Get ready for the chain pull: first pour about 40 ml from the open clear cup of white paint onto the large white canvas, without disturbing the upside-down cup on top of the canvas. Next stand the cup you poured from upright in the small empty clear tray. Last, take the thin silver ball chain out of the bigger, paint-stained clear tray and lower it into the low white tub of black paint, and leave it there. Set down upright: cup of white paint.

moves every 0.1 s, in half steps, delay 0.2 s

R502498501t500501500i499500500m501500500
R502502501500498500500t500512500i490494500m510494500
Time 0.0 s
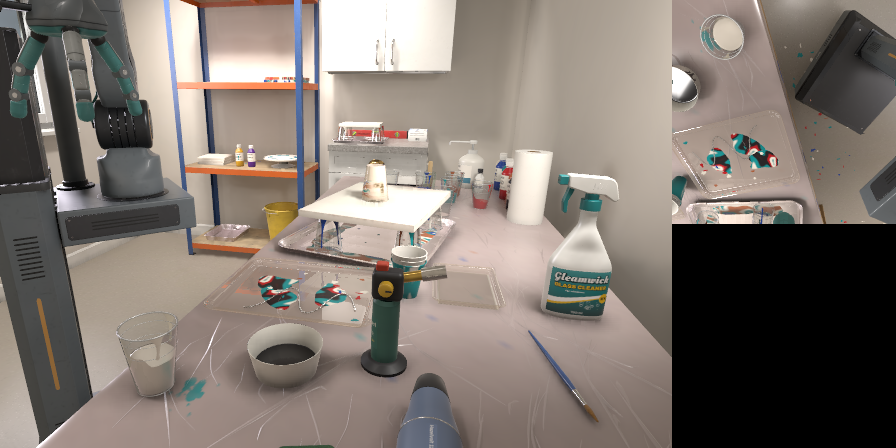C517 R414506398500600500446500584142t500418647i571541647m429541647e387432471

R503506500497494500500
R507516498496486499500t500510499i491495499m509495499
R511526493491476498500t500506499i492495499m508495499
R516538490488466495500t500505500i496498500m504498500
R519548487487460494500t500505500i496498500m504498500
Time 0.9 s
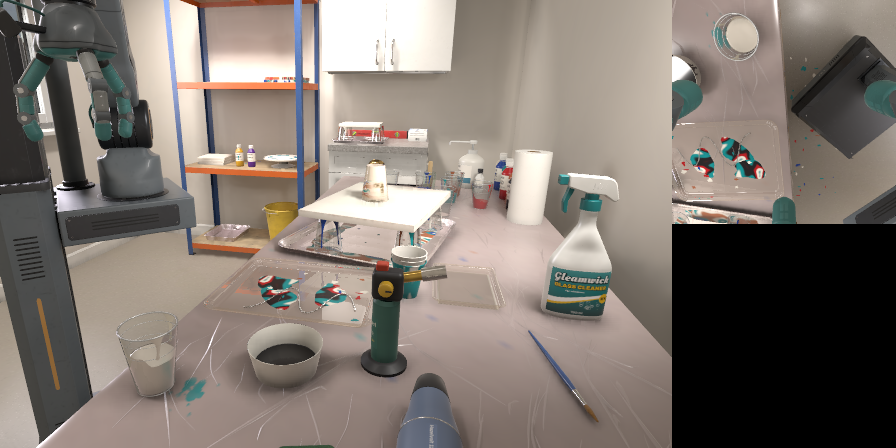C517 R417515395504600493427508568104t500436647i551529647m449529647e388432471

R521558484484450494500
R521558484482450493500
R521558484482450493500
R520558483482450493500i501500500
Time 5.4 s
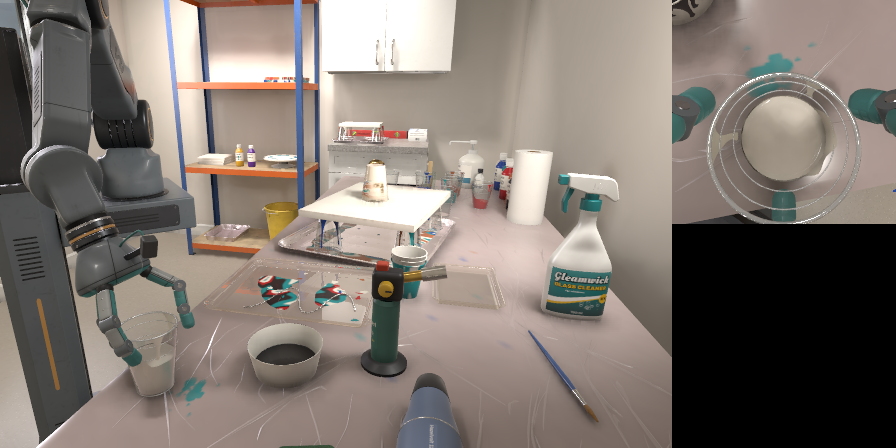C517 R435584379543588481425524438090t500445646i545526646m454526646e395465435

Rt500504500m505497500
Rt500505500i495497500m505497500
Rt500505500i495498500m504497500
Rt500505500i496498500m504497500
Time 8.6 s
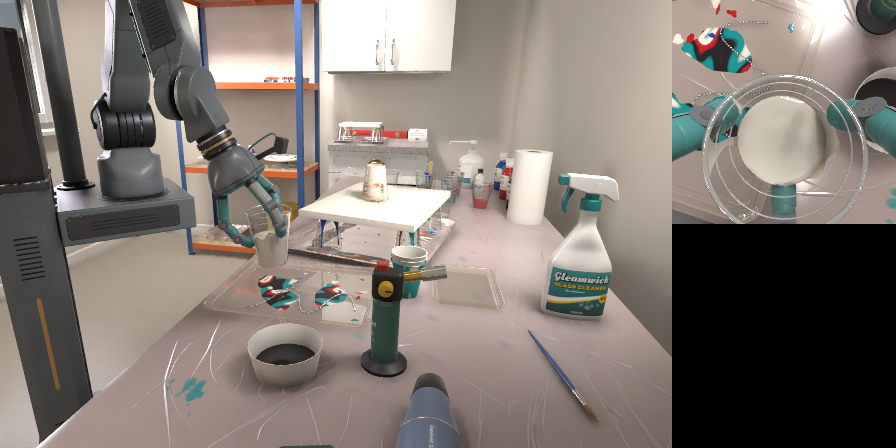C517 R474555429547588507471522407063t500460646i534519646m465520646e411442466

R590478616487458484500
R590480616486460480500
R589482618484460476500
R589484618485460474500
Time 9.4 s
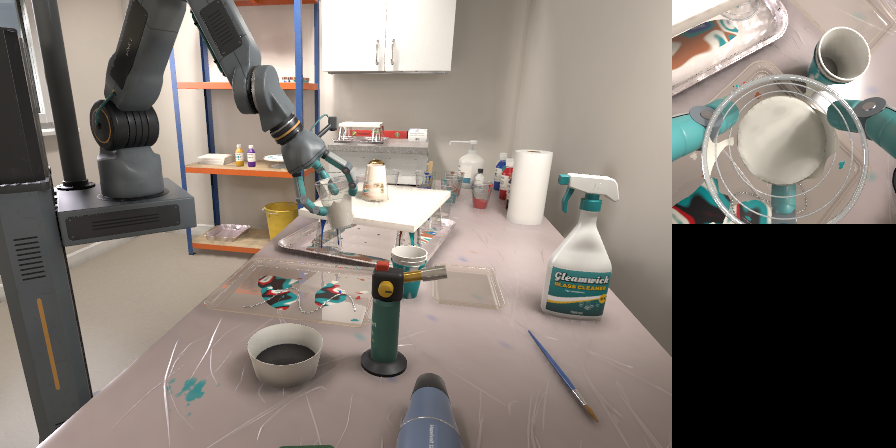C517 R503550465559579517517509402063t500460646i534520646m465520646e422441482

R592492615490460468500
R592492615493460468500
R592494615494458466500
R592496615496458468500
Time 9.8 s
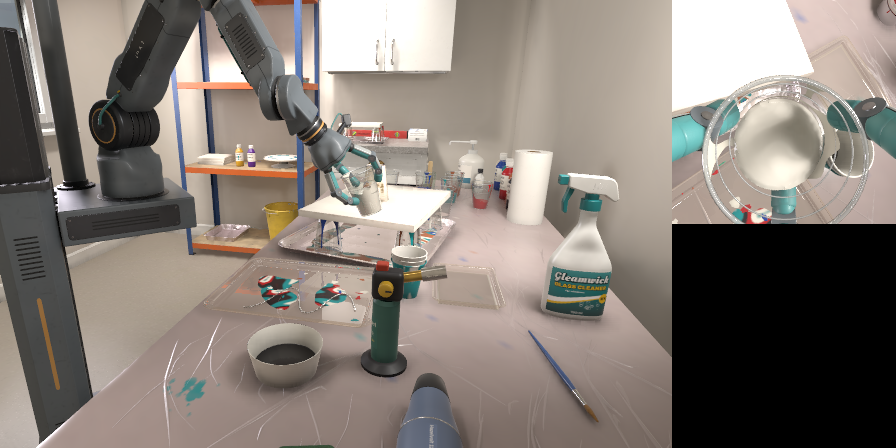C517 R517549483566571526538499407063t500460646i534519646m465520646e429444487

R590500613497460466500
R590504611499460467500
R583508603500464469500
R574512592502466473500
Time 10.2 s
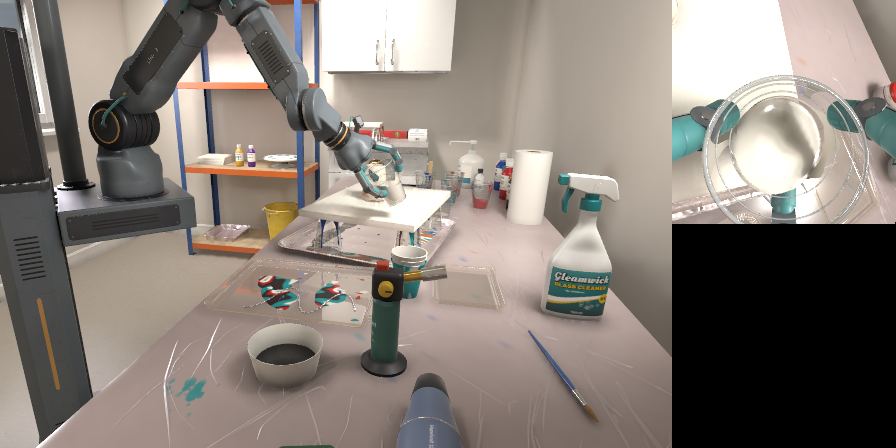C517 R531548501569560540556489418063t500460646i534519646m465520646e439451492

R558512571503474479500
R541510551503480484500
R524506528
hold
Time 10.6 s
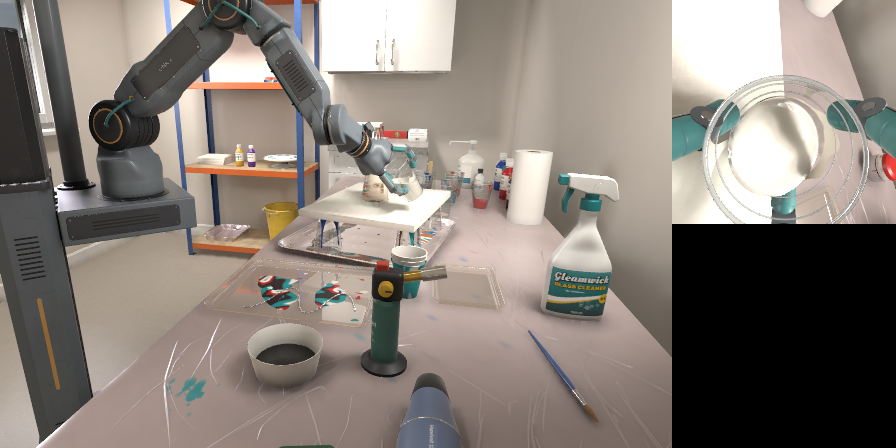C517 R541550514569551551567482428063t500460646i534519646m465520646e447459494

hold
R499498502501500498500
hold
hold
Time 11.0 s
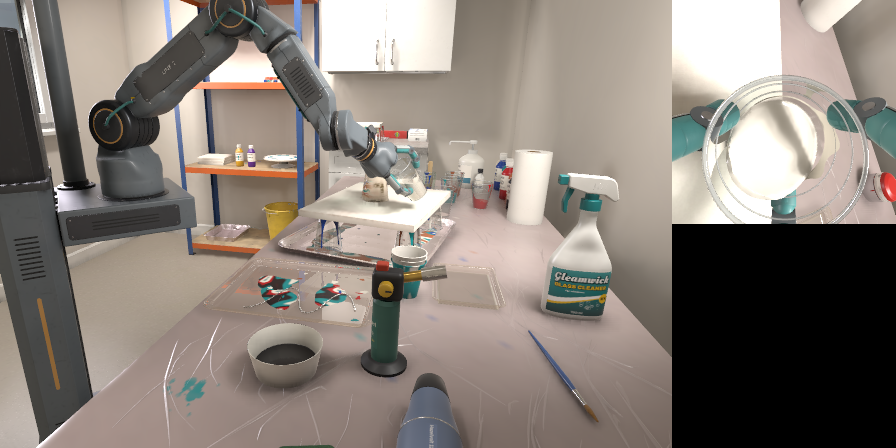C517 R543551516569549553568481429063t500460646i534519646m465520646e448461495

hold
hold
hold
hold
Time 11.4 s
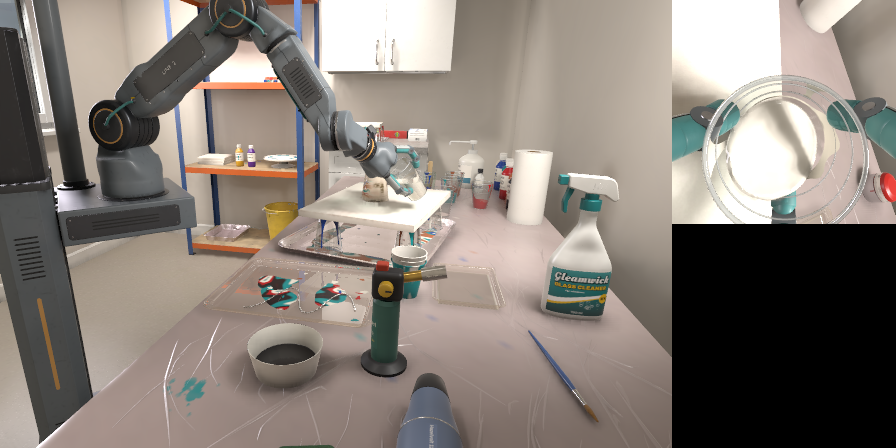C517 R543551516569549553568481429063t500460646i534519646m465520646e448461495

hold
hold
hold
hold
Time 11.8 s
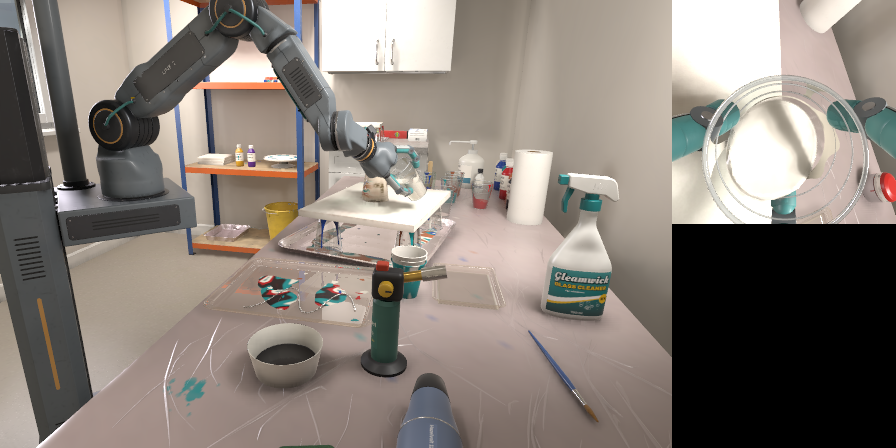C517 R543551516569549553568482429063t500460646i534519646m465520646e448461495

hold
hold
hold
hold
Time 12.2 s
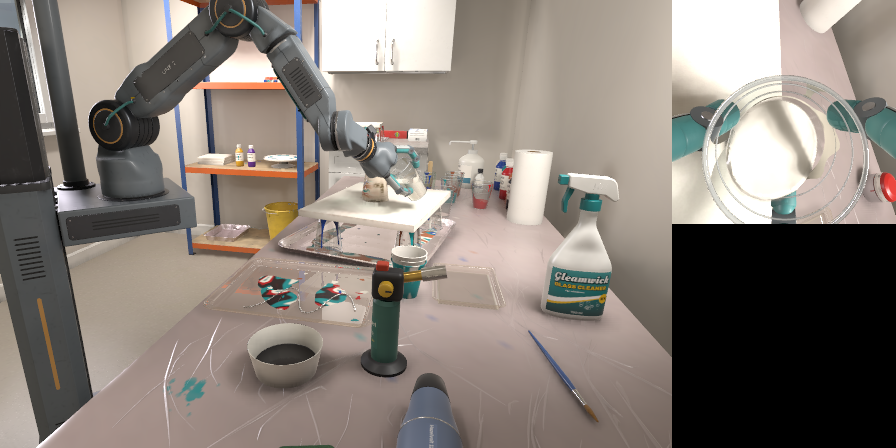C517 R543551516569549553568482429063t500460646i534519646m465520646e448461495

hold
hold
hold
hold
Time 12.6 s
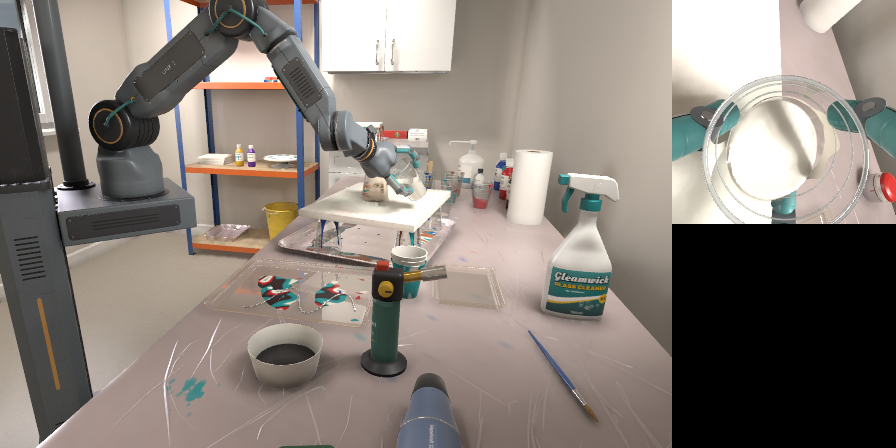C517 R543551516569549553568482429063t500460646i534519646m465520646e448461495

hold
hold
hold
hold
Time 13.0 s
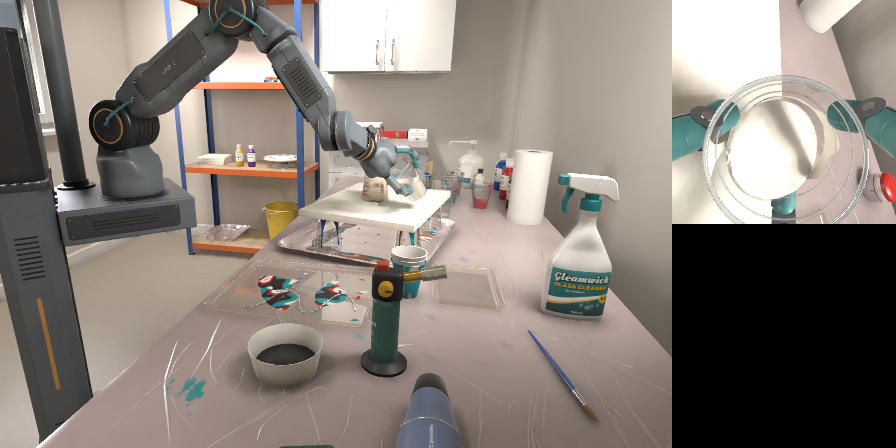C517 R543551516569549553568482429063t500460646i534519646m465520646e448461495

hold
R500498500498500496500
R500500497499502492500
R500504497500502484500
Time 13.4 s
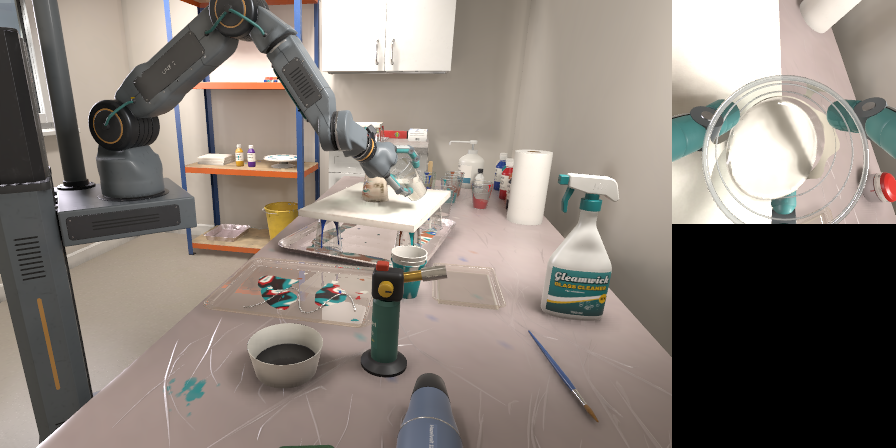C517 R543551516569549553568481429063t500460646i534519646m465520646e448461495

R500506497501504477500
R498508496500506469500
R498508496500506466500
R498510496502506467500
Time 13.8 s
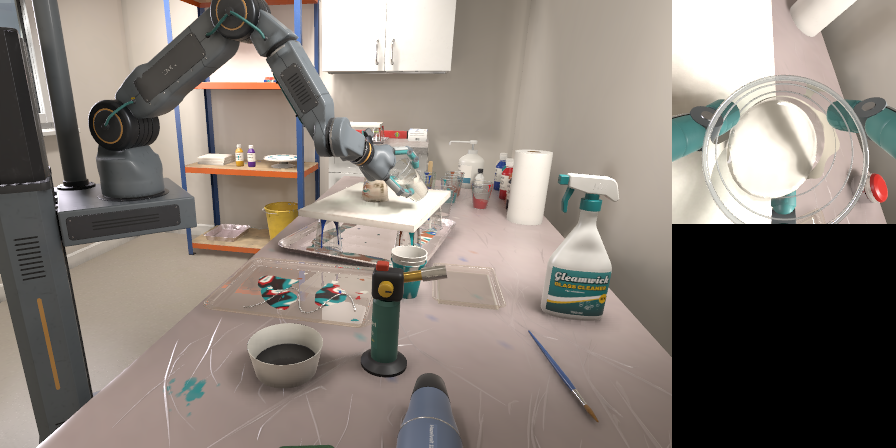C517 R543551515575542552564475428063t500460646i534519646m465520646e450463494

R498510496502504470500
R498508496504502474500
R497506497504502477500
R496502499503500479500
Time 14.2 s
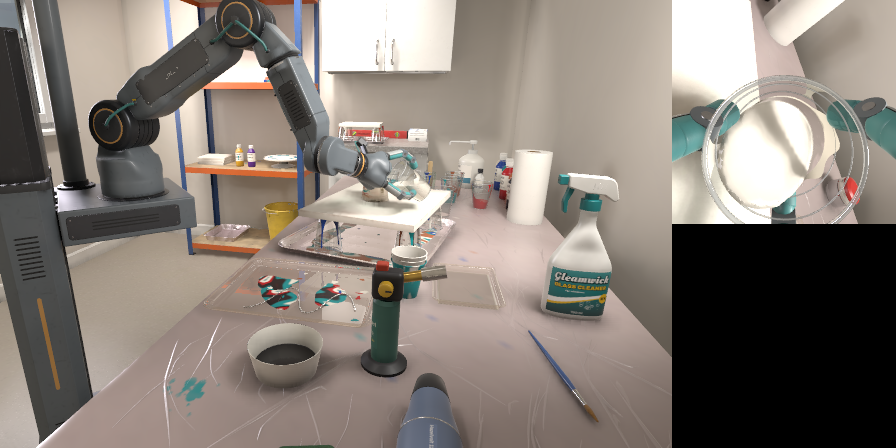C517 R543553514582528550558465426063t500460646i534519646m465520646e452467493

R494500500503500481500
R497498500503500481500
R496496499503500484500
R497496500503500487500
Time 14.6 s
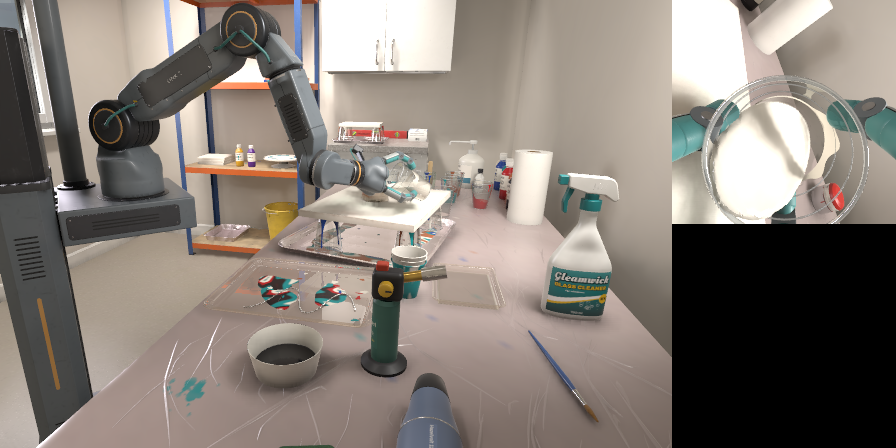C517 R543553514584519551554461425063t500460646i534519646m465520646e454471492

R497496500502500491500
hold
R499498502500500497500
hold
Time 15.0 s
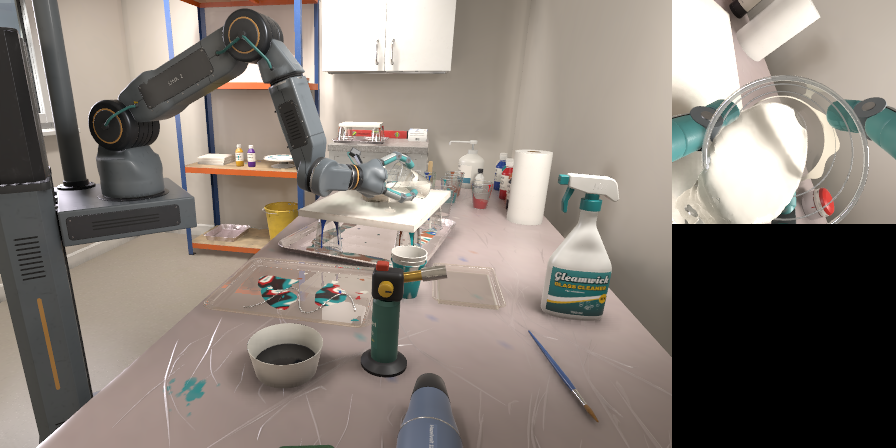C517 R543553514585514551551459425063t500460646i534519646m465520646e456473491

hold
hold
hold
hold
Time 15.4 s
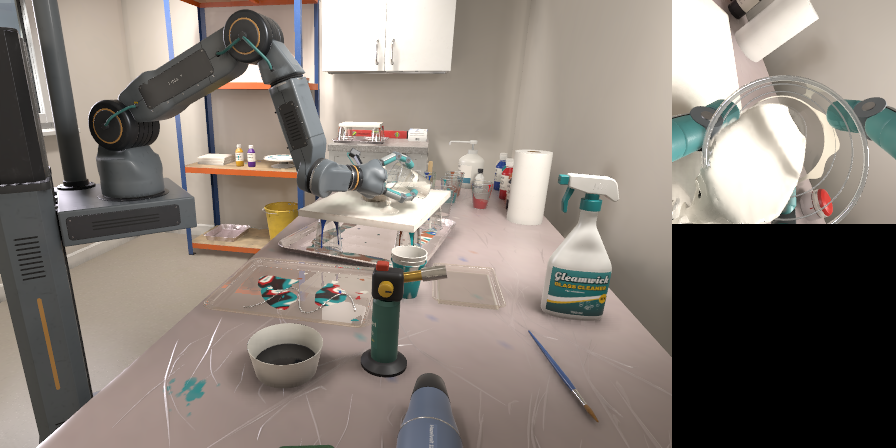C517 R543553514585513551551458425063t500460646i534519646m465520646e456473491

R497498500
R496498499
hold
hold
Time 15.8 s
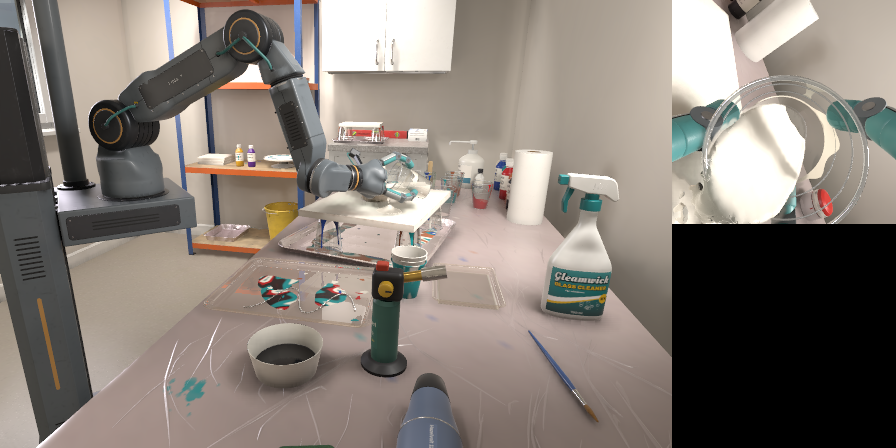C517 R543553514585513551551458425063t500460646i534519646m465520646e456473491

hold
hold
hold
hold
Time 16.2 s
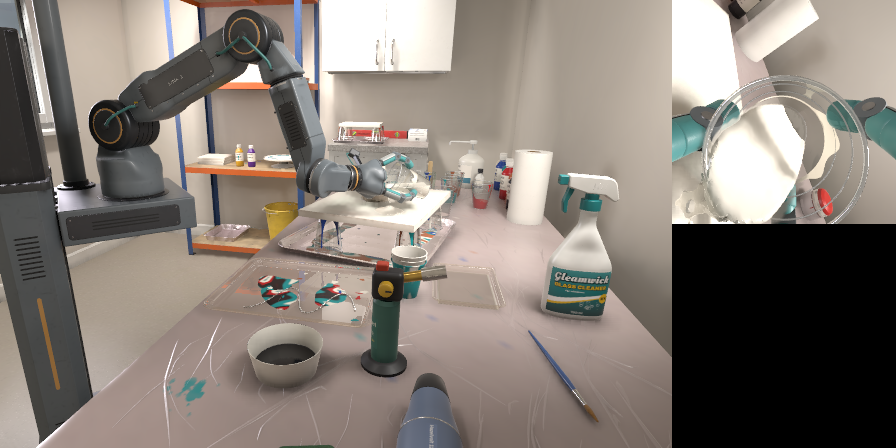C517 R542553514585513551551458425063t500460646i534519646m465520646e456473491

hold
hold
hold
hold
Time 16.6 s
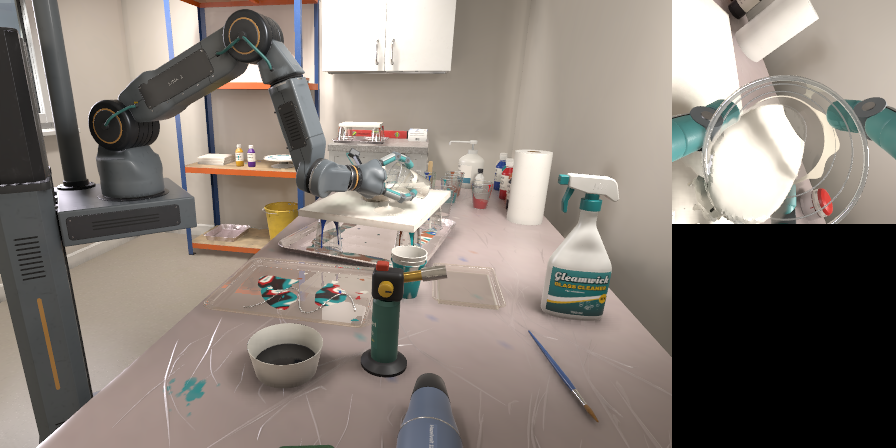C517 R542553514585513551551458425063t500460646i534519646m465520646e456473491

hold
hold
hold
hold
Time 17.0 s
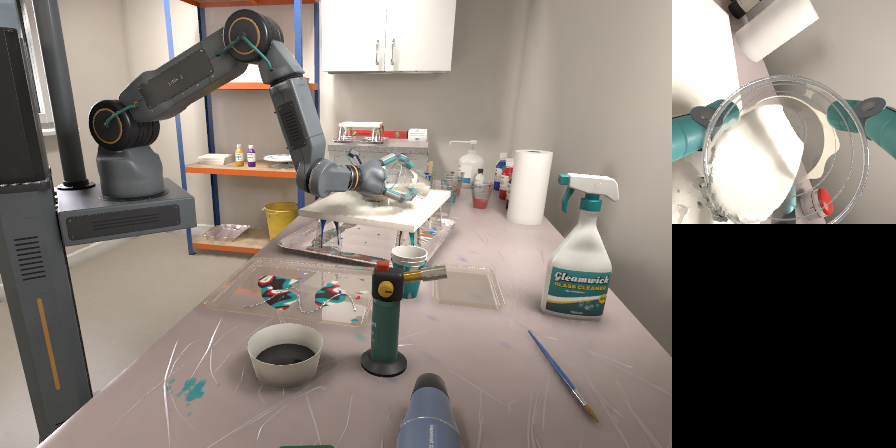C517 R542553514585513551551458425063t500460646i534519646m465520646e456473491

hold
hold
hold
hold
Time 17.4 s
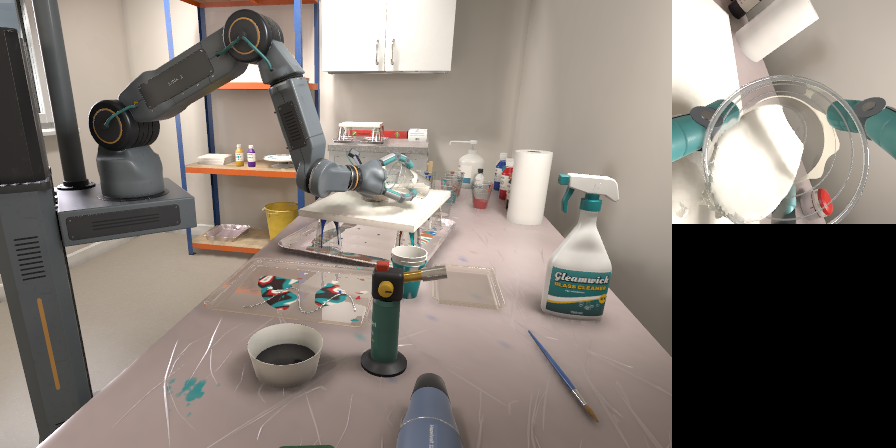C517 R542553514585513551551458425063t500460646i534519646m465520646e456473491

R500496500500500503500
R500494500498500509500
R502492501497500519500
R502490501494500529500
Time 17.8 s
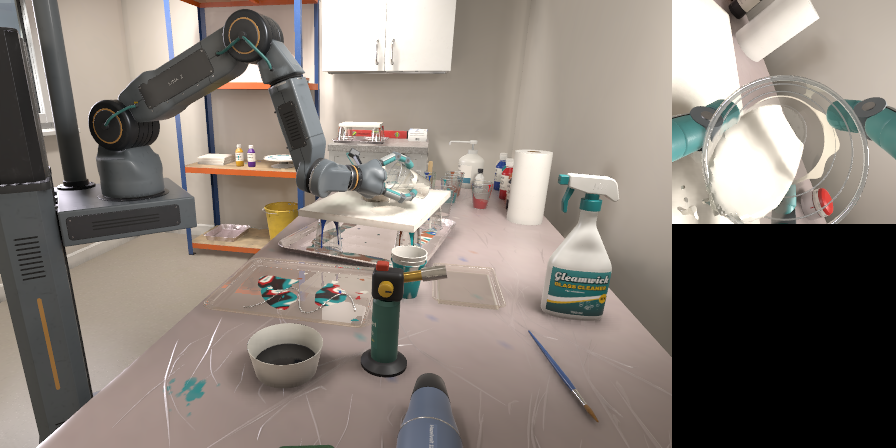C517 R542553514585514551552459425063t500460646i534519646m465520646e455473491

R503486503493500539500
R504484501492500546500
R505480497493504549500
R508476491491508550500
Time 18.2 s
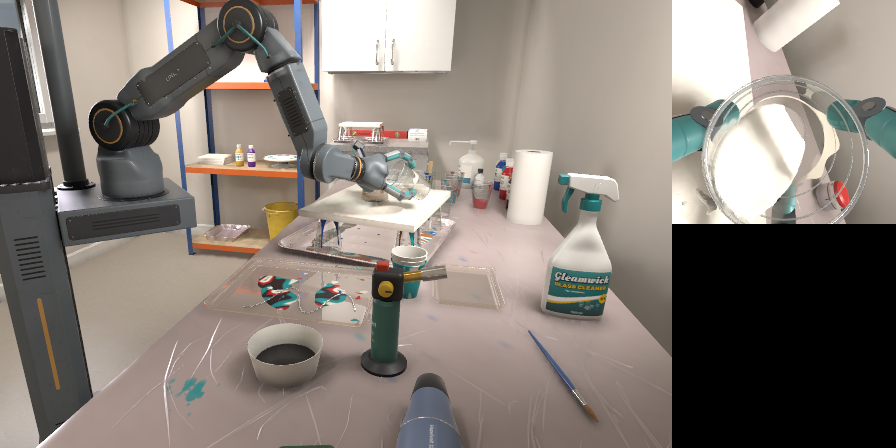C517 R543552515581531551559466426063t500460646i534519646m465520646e452466493

R511470483493516549500
R516466475492522546500
R524464463495530543500
R529466454498534540500
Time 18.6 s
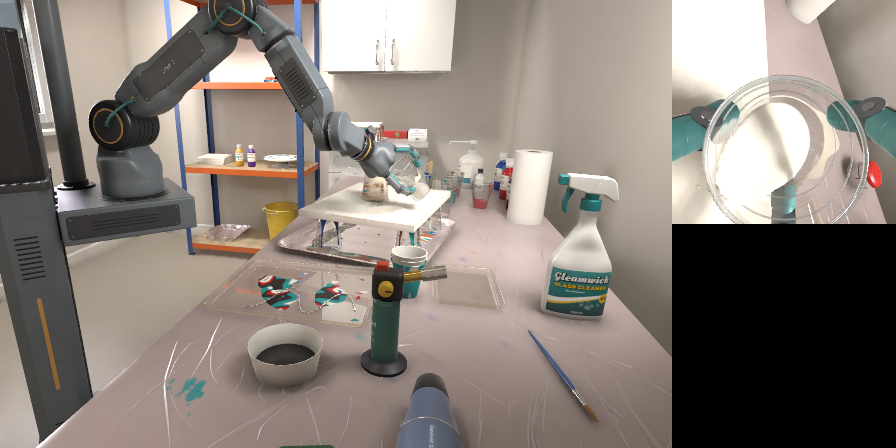C517 R544549513572553545562480424063t500460646i534519646m465520646e447458496

R531470448500536540500
R534476445502538538500
R535484443503538539500
R536490442504538538500
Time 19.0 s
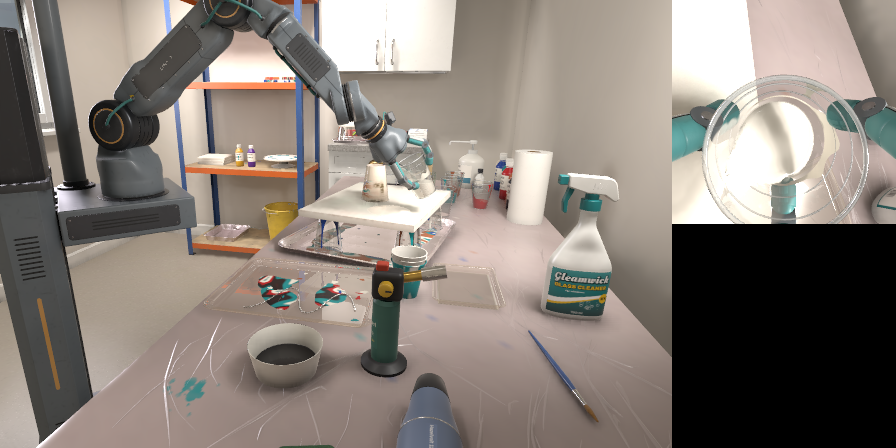C517 R549545505566568533551491415063t500460646i534519646m466520646e445456498

R536496439506538539500
R535502438507538538500
R535508438509540539500
R533516439510540537500
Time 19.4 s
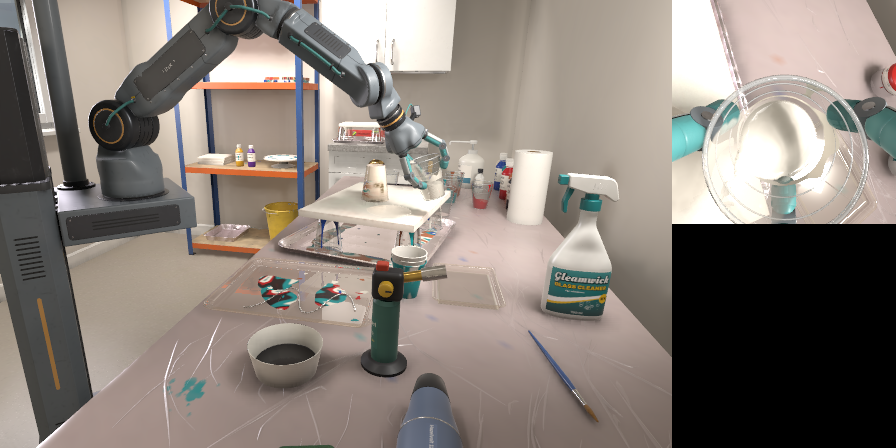C517 R554545496556580524535503406062t500460646i534519646m466520646e449461497

R532522441511540533500
R531530442512542529500
R531540442510544522500
R530552444508548515500
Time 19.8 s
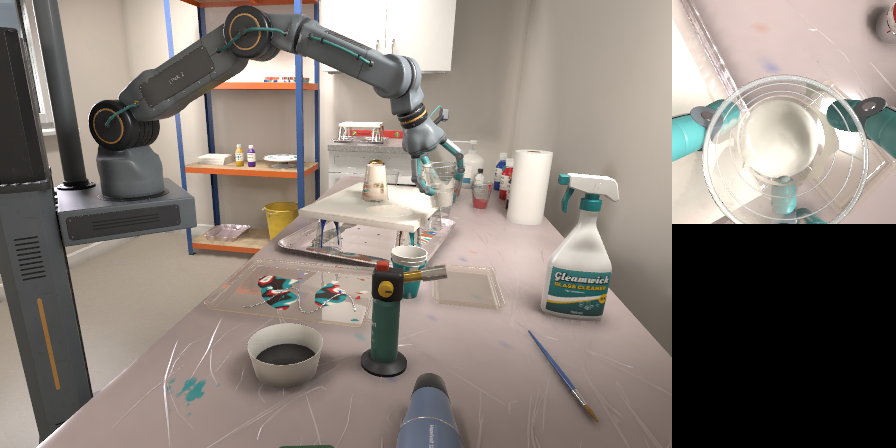C517 R559548487544588518513514402062t500460646i534519646m466520646e457475493

R530564447504550508500
R526574451502552504500
R524586460500550500500
R519596466501548498500
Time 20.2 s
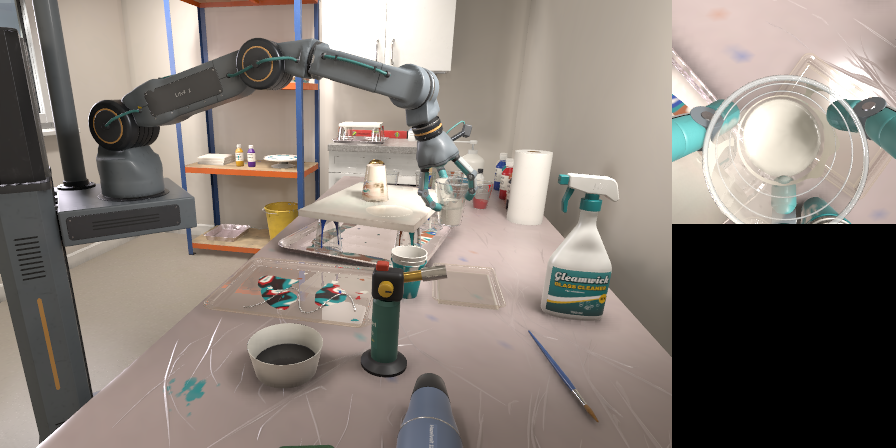C517 R564558478541590510486518403062t500460646i534519646m466520646e462489491

R515604473500540497500
R511608481498532499500
R508598488498520499500
R504580493498512499500
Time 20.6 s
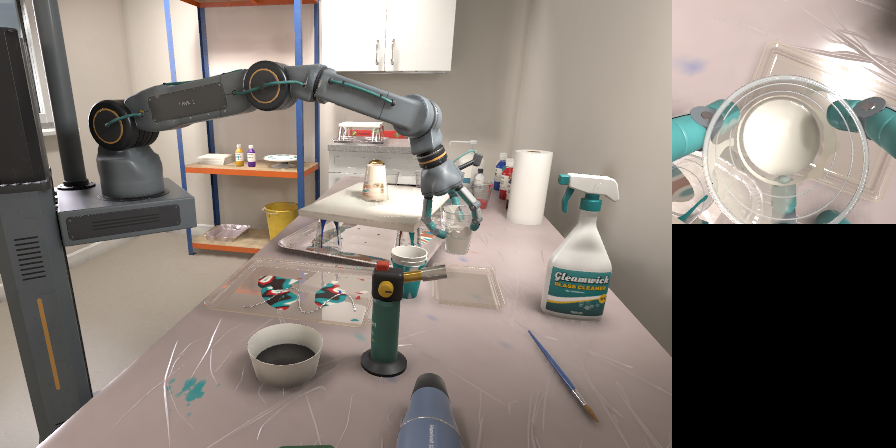C517 R567573473543590501464518408062t500460646i534519646m466520646e465500491

R501554496
R500532497
hold
hold
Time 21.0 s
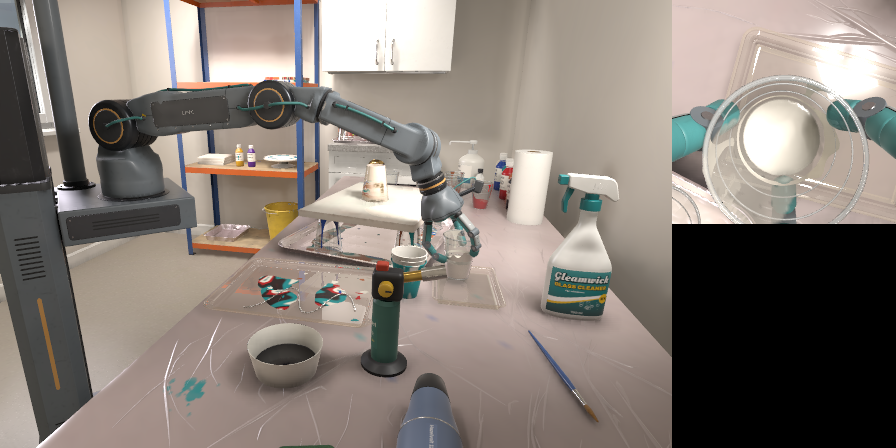C517 R568584472543590498460518410062t500460646i534519646m466520646e466507491

hold
hold
hold
hold
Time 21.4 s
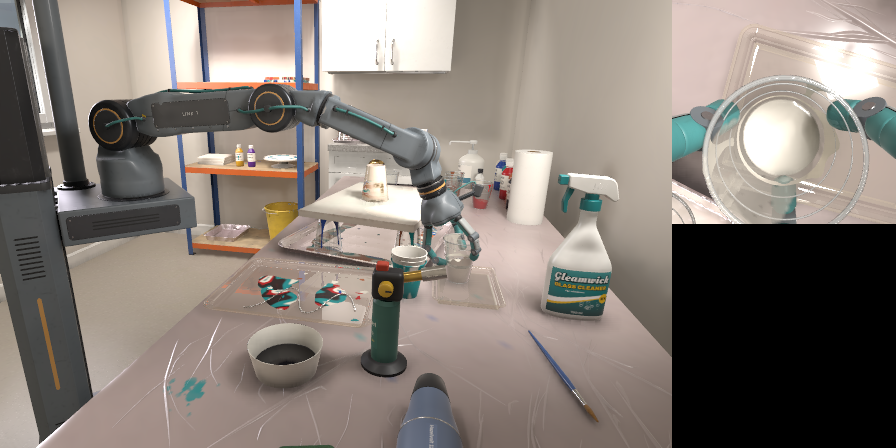C517 R568585472543590498460518410062t500460646i534519646m466520646e466508491

hold
hold
hold
hold
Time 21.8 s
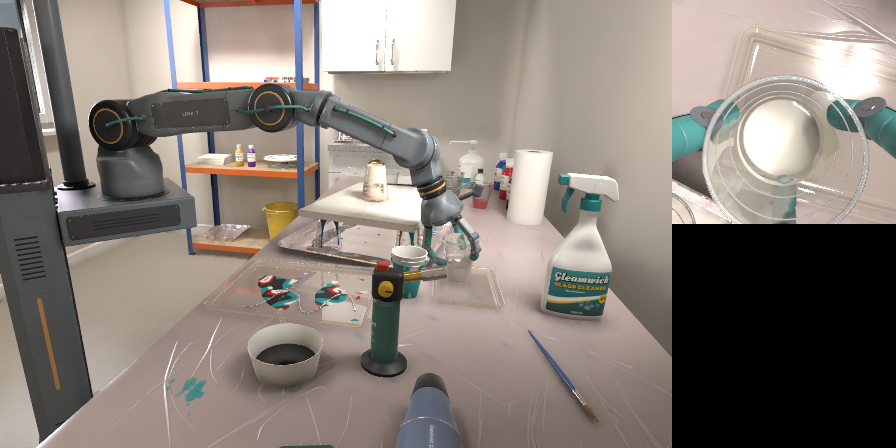C517 R568585472543590498460518410062t500460646i534519646m466520646e466508491

hold
R499498502t500506500i490495499m510494499
Rt500495503i501501503m499501503
Rt500476505i515509504m486508504
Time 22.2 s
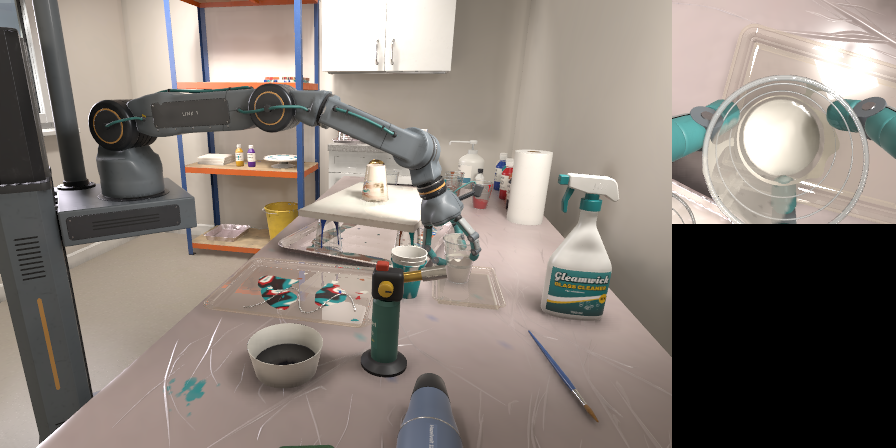C517 R568585472543590498460518410063t500460646i534519646m466520646e466508491

Rt500464501i529517501m471517501
Rt500468498i532518498m469518498
Ri522513496m478513496
Rt500493498
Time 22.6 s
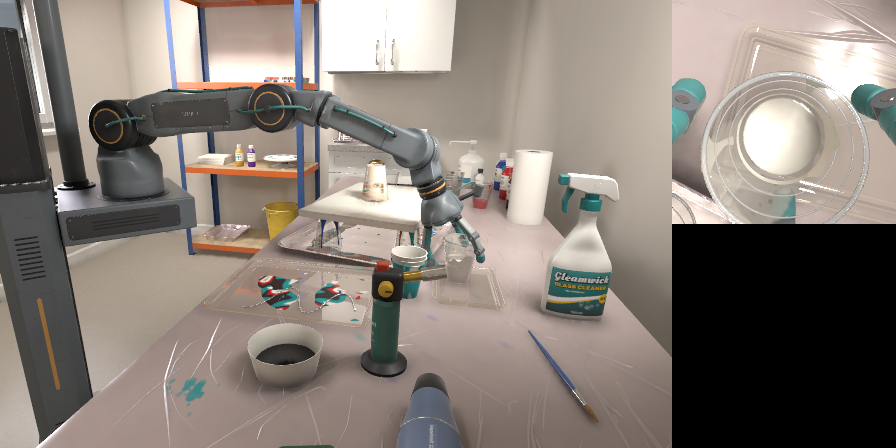C517 R568585472543590498460518410126t500426649i560534650m440535650e467508491

Rt500496498i504503498m496503498
hold
hold
R497486500t500513500i490494500m510494500
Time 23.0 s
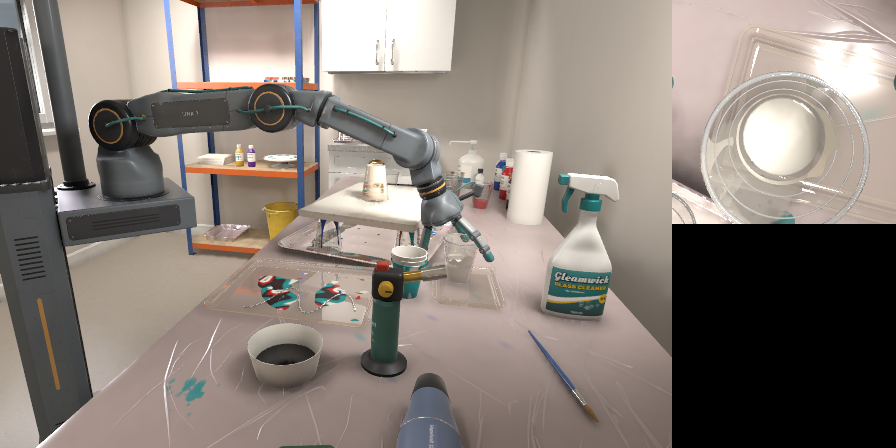C517 R568585472543590498460518410142t500418647i570541647m430541647e467508491

R496472499m511493500
R493444499t500511500i490494500m510494500
R488420498t500507500i491494500m509494500
R474400494500500503500t500505500i490494500m510494500
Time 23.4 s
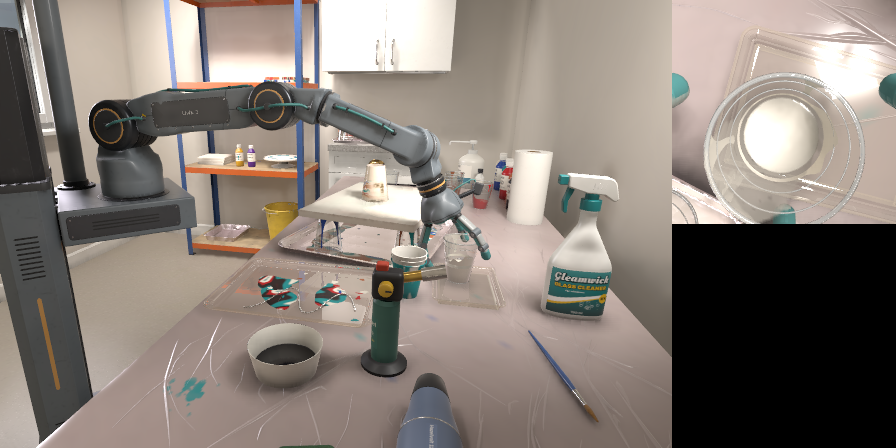C517 R567582472543590498460518410122t500431647i560535647m441534647e466505491

R456390486500500506500t500505500i490494500m510494500
R430398477502500510500t500506500i490495500m510494500
R404414468501500514500t500507500i490494500m510494500
R381440461501500517500t500508500i490494500m510494499
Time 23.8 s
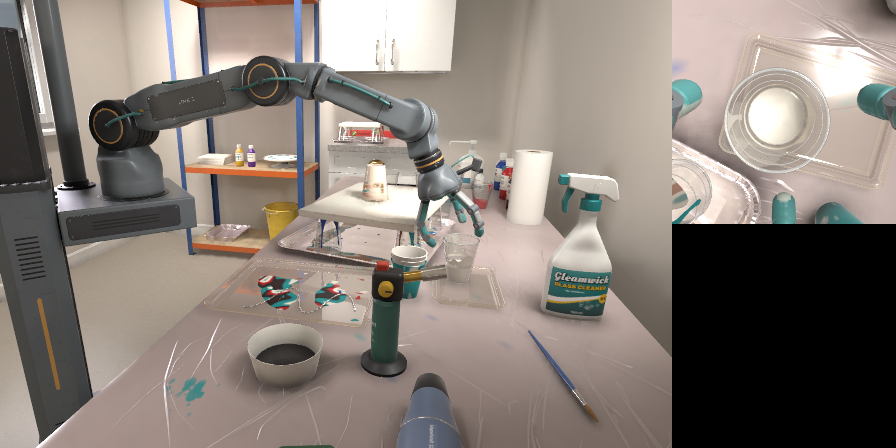C517 R562567470542591498459517410099t500438647i548528647m452527647e462490490

R367462455500500521500t500509499i490494495m510494494
R357484452500500521500t500509500i490494491m511494490
R354500449501500524500t500509500i489494487m511494488
R351512450501500524500t500512495i490494491m510494492
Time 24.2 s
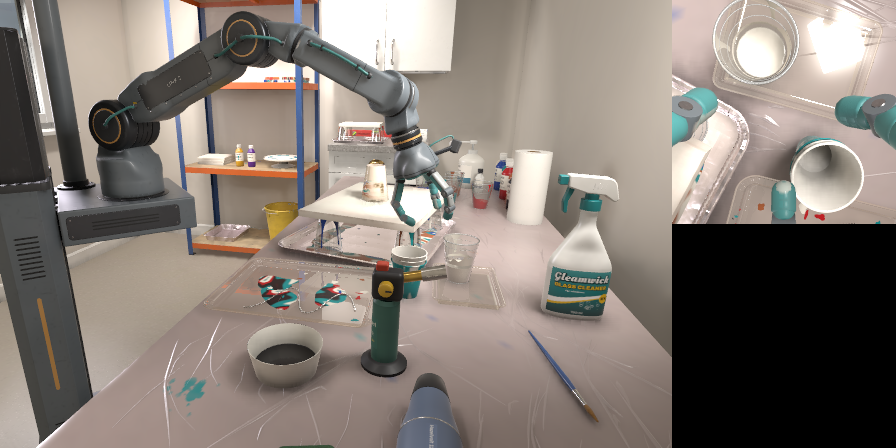C517 R544560464533594499458514410070t500449647i534520642m466519641e453471487

R353520448501500524500t500512491i490495495m509495496
R354528449501500524500t500512488i491495498m508495498
R356536451502500523500t500512491i495497499m505497499
R360544452502500523500t500509495i495497500m505497500
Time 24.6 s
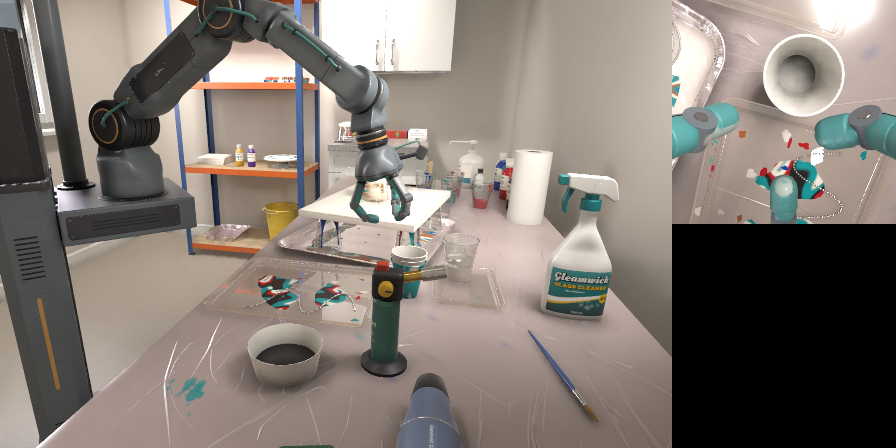C517 R521562456522597499457509410041t500465638i522513633m478513633e444461483

R361552453501500524500t500506498i496498500m504498500
R369562454501500524500t500505499i497498500
R376574458501500524500t500505500
R394580465502502520500t500506500
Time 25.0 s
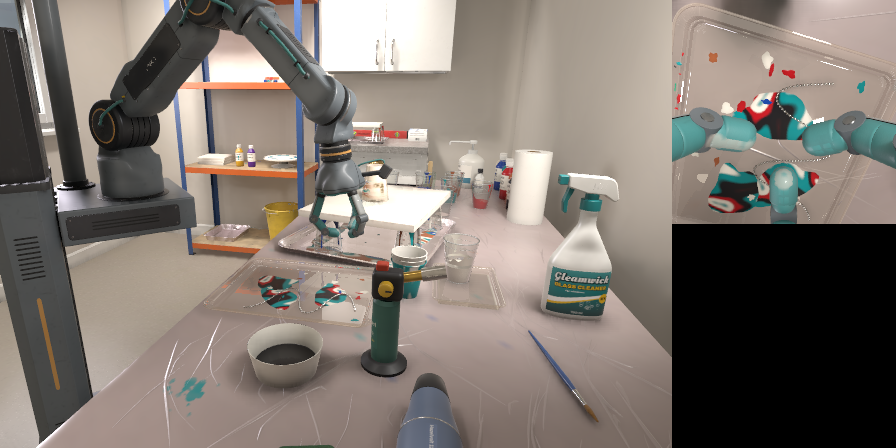C517 R499570448511599499456504410027t500474633i517510633m483510633e439457477

R414580471500502516500t500503499i497498498m503499498
R439568479t500503500i499500500m501500500
R461552488499500507500t500501499i498499499m502499499
R480532493t500501501i501501501m499500501
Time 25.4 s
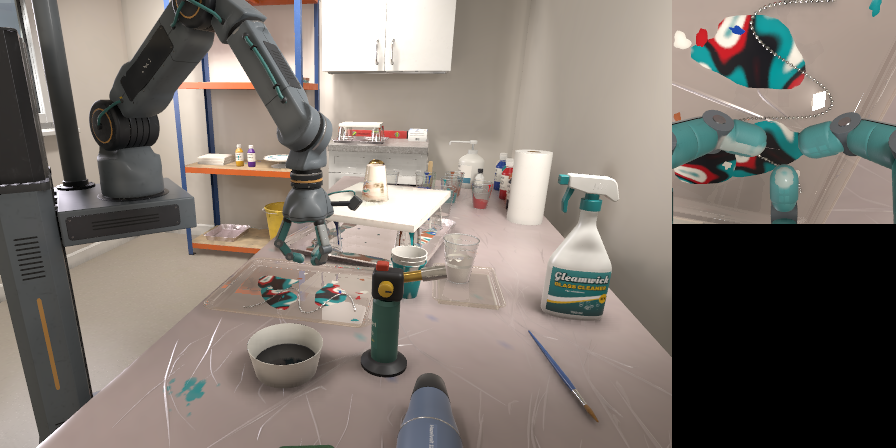C517 R484582443502600500455501411021t500480632i515509632m485509632e438461471

R491516498
hold
hold
hold
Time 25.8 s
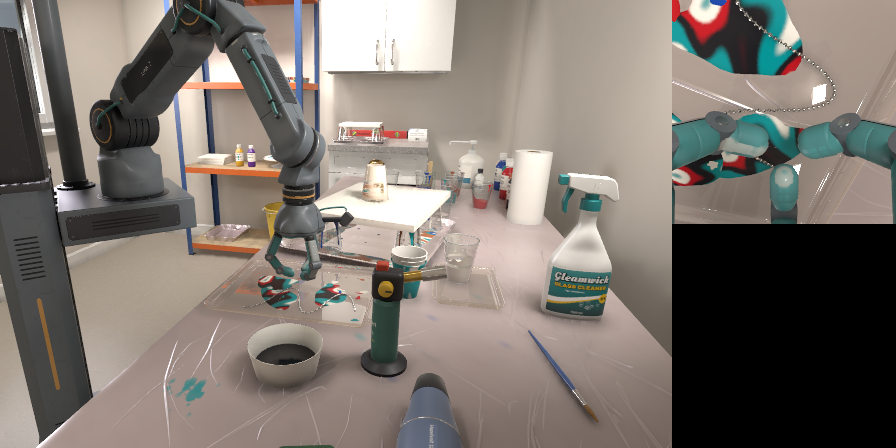C517 R482586442500600500455500411021t500481633i516509633m484509633e439463469

hold
R499506502
R497516503
R496534505500498500500
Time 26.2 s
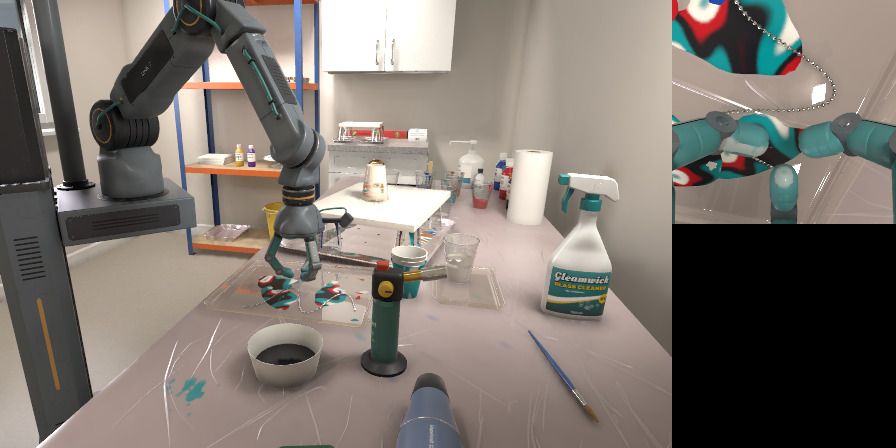C517 R482587442500600500455500411021t500481633i516509633m484509633e439463469

R496550505t500501500
R496560505i500499500
R496564505500498500500
R497552503
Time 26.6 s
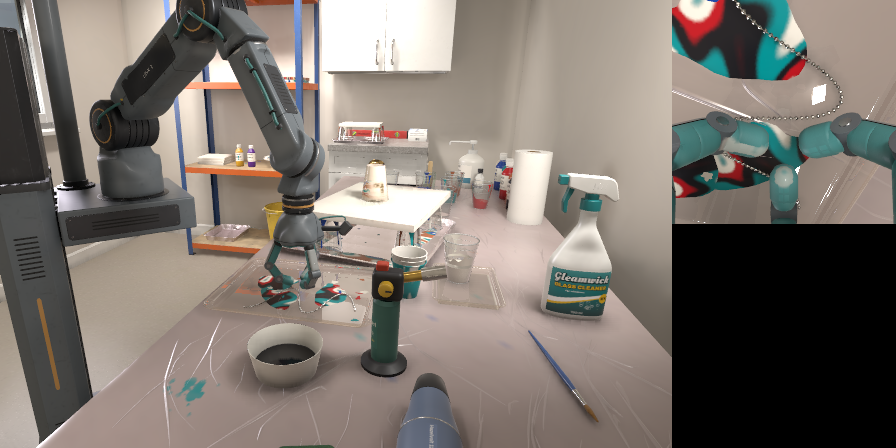C517 R481593442500600500456500410021t500482633i516509633m484509633e442467468

R497540503
R499524502
R499514502
hold
